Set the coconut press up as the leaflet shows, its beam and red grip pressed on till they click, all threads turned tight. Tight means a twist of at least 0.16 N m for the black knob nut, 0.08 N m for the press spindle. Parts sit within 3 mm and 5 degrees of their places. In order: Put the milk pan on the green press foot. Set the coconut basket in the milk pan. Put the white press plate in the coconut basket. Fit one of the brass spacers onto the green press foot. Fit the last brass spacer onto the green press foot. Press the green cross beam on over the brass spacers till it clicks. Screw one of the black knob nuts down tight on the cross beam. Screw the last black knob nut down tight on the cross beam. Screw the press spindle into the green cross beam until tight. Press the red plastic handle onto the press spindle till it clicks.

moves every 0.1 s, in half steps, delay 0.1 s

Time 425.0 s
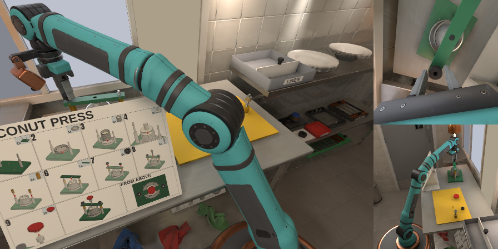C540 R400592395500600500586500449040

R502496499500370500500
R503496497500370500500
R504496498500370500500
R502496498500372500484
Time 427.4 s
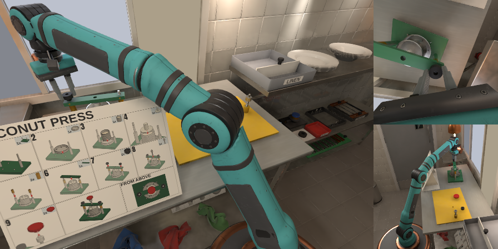C540 R400592395500600500424500435031

R506498499498632499500
R505498498500632500500
R504498499500632498500
R504498498500632498500
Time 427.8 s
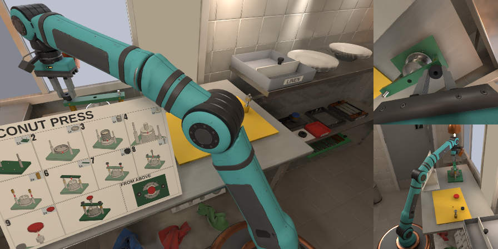C540 R400592395499600500401500512031

R504498499500632498500
R504498498499630498500
R504498499499630498500
R504498498499630499500
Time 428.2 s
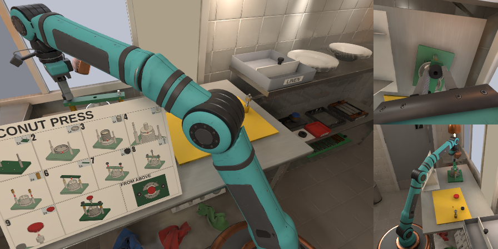C540 R400592395499600500441500581031

R504498498498630499500
R503498499498610499500
R504498498498568500500
hold
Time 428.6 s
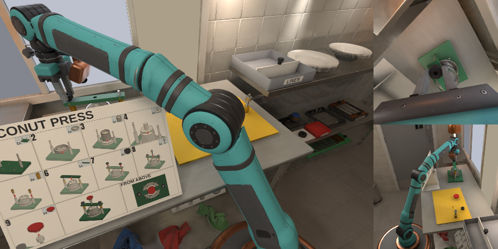C540 R400592395500600500512500599031

hold
hold
R504498499498488500510
R504498499498470500509
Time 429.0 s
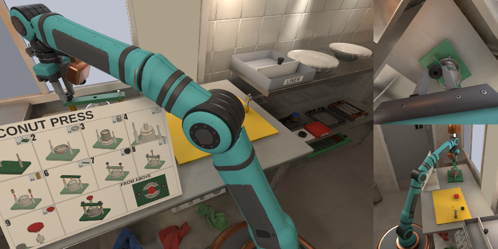C540 R400592395500600500518500598031

R504498499500434500500
R502496498500400500500
R502496498500378500500
R502496498500370500500
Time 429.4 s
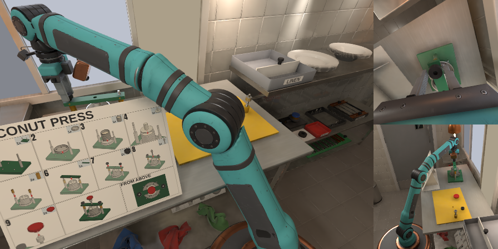C540 R400592395500600500474500596040

R503496499500370500500
R504496498502370501500
R503496497500370503500
R503496498499370503500
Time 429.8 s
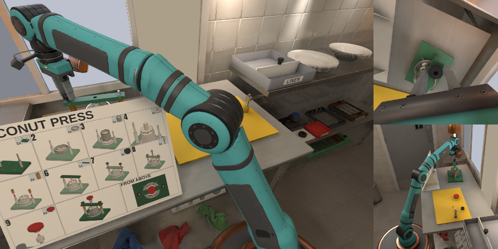C540 R400592395500600500411500546040

R502496499501370502500
R502498500500370502500
R504496498500370500500
R504496499500370500500
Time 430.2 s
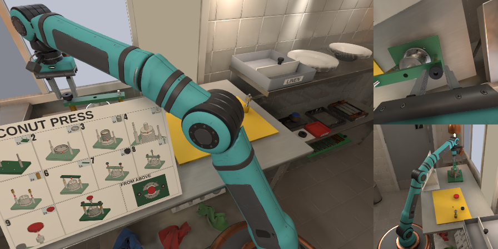C540 R400592395500600499406500467040

R503496499502370501500
R503496500500370503500
R504496499500370503500
R503496498498370501500
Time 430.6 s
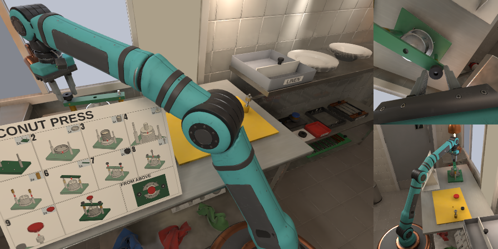C540 R400592395500600500460500408040

R502498499500370500500
R502498500500368500500
R502496498500368502500
R503496499499370502500
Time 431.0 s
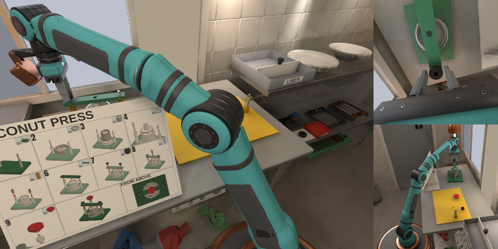C540 R400592395500600500541500409040

R503496499500370500500
R503498500500370500500
R503498498500370500500
R504496498500370500500
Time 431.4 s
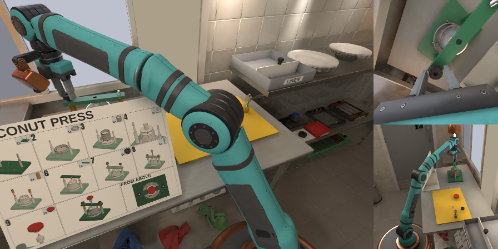C540 R400592395500600500595500468040

R504496499500370500500
R502496500500370500500
R502496498500372502484
R503496499499410502500
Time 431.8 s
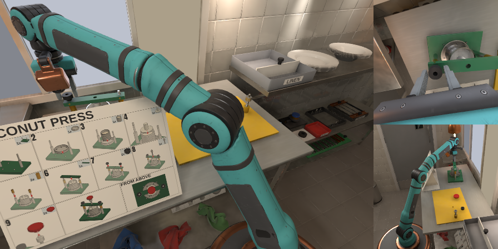C540 R400592395500600500588500547040

R504496498500468500500
R504496498500536500500
R504496499500588500500
R504496498500618500500
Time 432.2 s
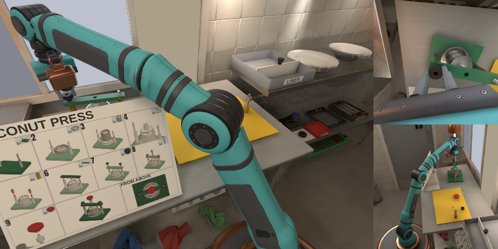C540 R400592395500600500581500559031

R505496499500630500504
R504496499500632500500
R504496499500632498500
R504496500500632498500
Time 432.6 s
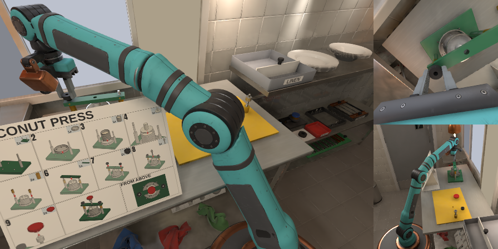C540 R400592395500600500599500483031

R504496499499632498500
R504496498499630498500
R504496499499630498500
R504496498500630500500
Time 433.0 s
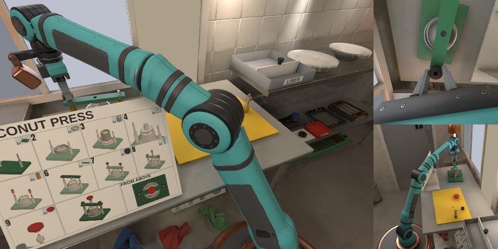C540 R400592395500600500554500416031

R504496500500630500500
R504496499500630500500
R504496498500630500500
R504496499500630500500
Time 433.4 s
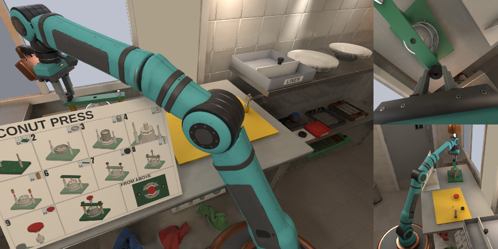C540 R400592395500600500475500403031

R504496499499630498500
R504496500499630498500
R504496499499630499500
R504496501500630500500
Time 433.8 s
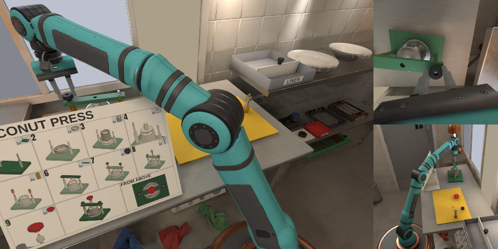C540 R400592395500600500412500452031

R504496500500632500500
R504496499500632500500
R504496500500630500500
R504496499500630498500
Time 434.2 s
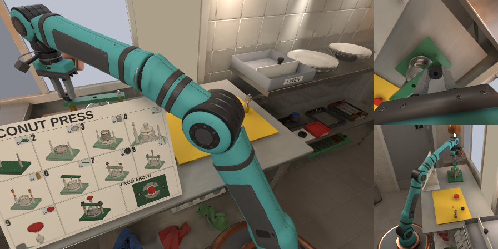C540 R400592395500600500405500532031

R504496500499630498500
R504496499499630498500
R506496500499630499500
R505496499498630499500
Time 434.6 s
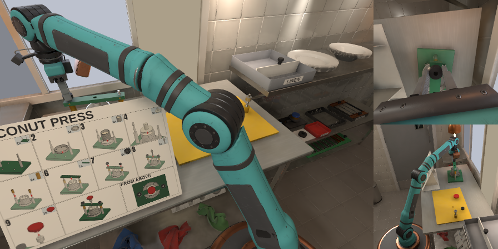C540 R400592395499600500459500591031

R504496499498610499500
R504496498498568498500
hold
hold
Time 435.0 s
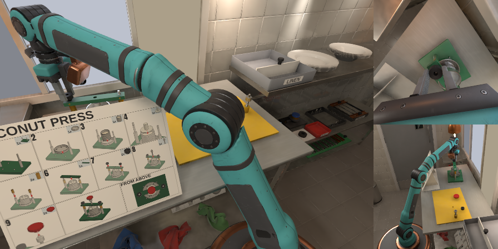C540 R400592395500600500517500599031

hold
R506496499500488500510
R506496499500470500509
R504496499500434500500
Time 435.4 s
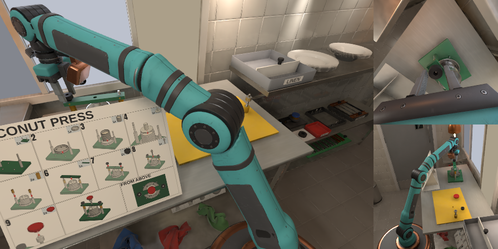C540 R400592395500600500515500599041

R502498498500400500500
R502498498500378500500
R502498498500370502500
R503496499499370502500
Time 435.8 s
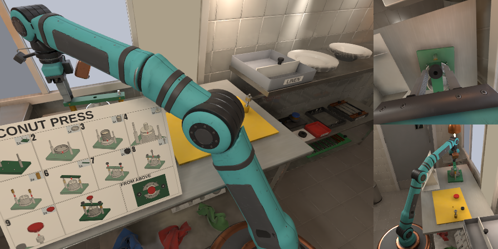C540 R400592395500600500454500589040

R503496499500370500500
R503496500500370500500
R503498498501370502500
R504498499501370502500
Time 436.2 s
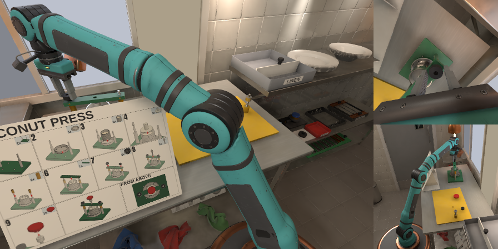C540 R400592395500600499404501527040

R504496497500370502500
R502496498500370502500
R502496499500370502500
R503496499500370500500
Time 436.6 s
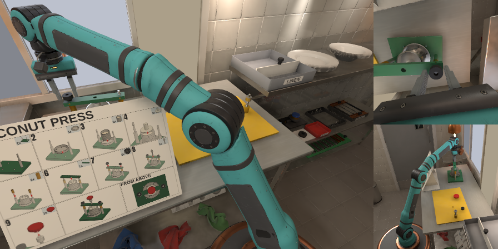C540 R400593395500600499415500448040

R503496500500370500500
R502498499501370502500
R503496498499370503500
R504496499501370502500
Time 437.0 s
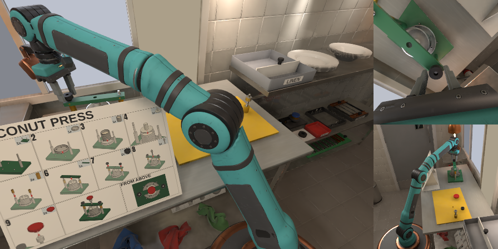C540 R400593395500600500480500402040

R504496500500370500500
R502498500500384500480
R503496499500434500500
R503496499500494500500
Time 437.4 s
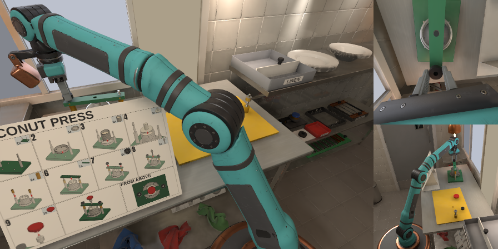C540 R400592395500600500554500416031

R504496498500554500500
R504496498500594500500
R503498499500614500500
R503498499500620500500
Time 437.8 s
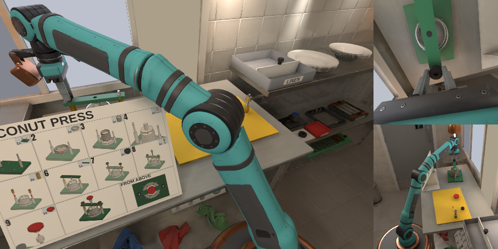C540 R400592395500600500522500402031

R502498498500620500500
R504498500500620500500
R504498499500620500500
R502498499500620500500
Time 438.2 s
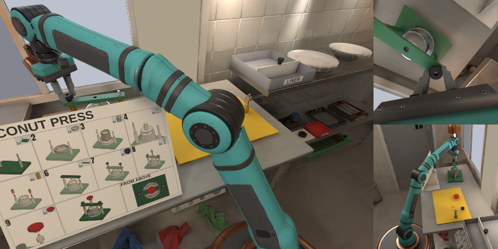C540 R400592395500600500449500414031

R503498500500620500500
R503498500500620500500
R503498499500620500500
R504498500500614500500
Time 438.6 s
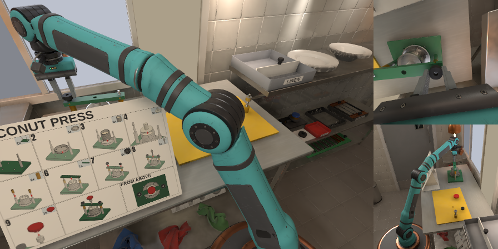C540 R400593395500600500404500473031

R504498501500588500500
R504496500500562500500
R504496499500544500500
R504496501500540500500
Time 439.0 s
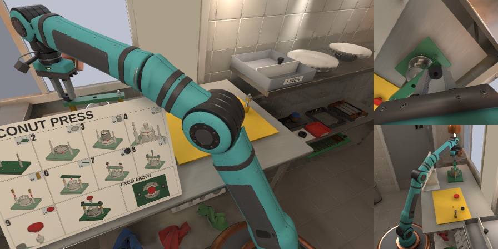C540 R400593395500600500403500525031

R504496501500538500500
R504496501500538500500
R504496500500538500500
R504496500500538500500
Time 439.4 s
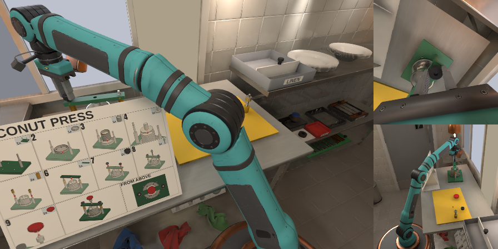C540 R400593395500600500412500548031

R504496500500538500500
R506496501499538498500
R506496501499538498500
R506496500499538498500
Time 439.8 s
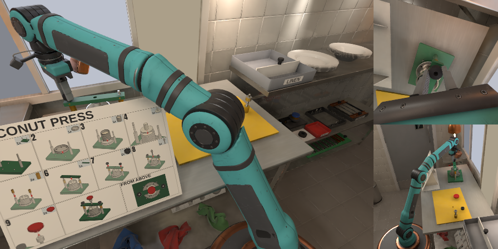C540 R400593395500600500426500568031

R506496500499538499500
R506496500499536499500
R506496499498530499500
R506496499498522499500
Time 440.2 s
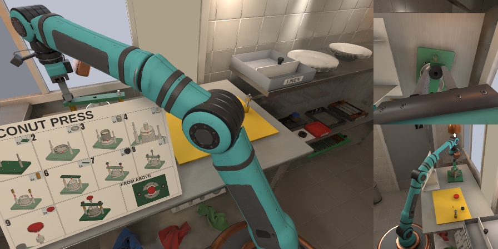C540 R400593395500600500444500583031

R503496499500498500500
hold
hold
hold
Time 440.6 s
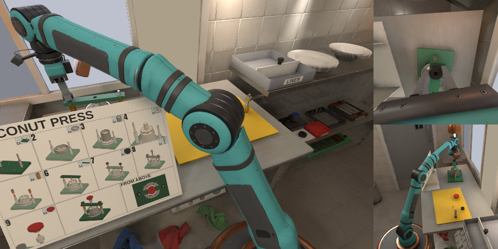C540 R400593395500600500446500584031

hold
R503496499500510500500
R503496499500522500500
R503496499500522500500
hold
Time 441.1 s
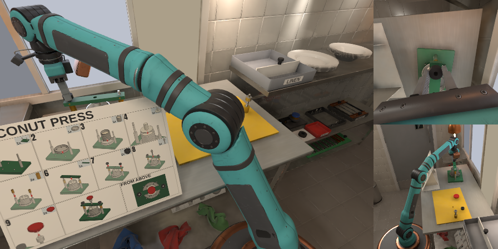C540 R400593395500600500450500587031

hold
hold
R503496499500498500515
R503492499
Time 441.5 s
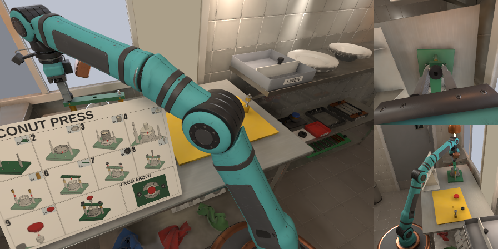C540 R400593395500600500454500589031

R504474497500498500500
R507454499500498500500
R529444506500496500500
R555450516500492500508
